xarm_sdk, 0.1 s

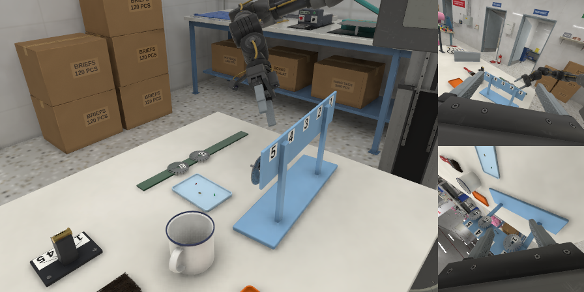R 516 -312 148, 58 54 -61, -70 -5 -71, 74. L 481 144 435, 38 -92 -7, -92 -38 7, 110. Camera 1214 56 496, -70 -53 -49, -59 81 -2
right.set_servo_cartesian([515.9, -311.6, 148.2, -130.6, 20.5, -63.4])
right.set_gripper_position(572)
left.set_servo_cartesian([480.6, 144.5, 434.9, 135.4, -84.3, -23.1])
left.set_gripper_position(850)

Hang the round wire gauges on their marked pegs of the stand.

right.set_servo_cartesian([528.0, -273.2, 150.9, -131.3, 24.5, -64.7])
left.set_servo_cartesian([480.2, 145.0, 435.0, 135.0, -84.3, -22.7])
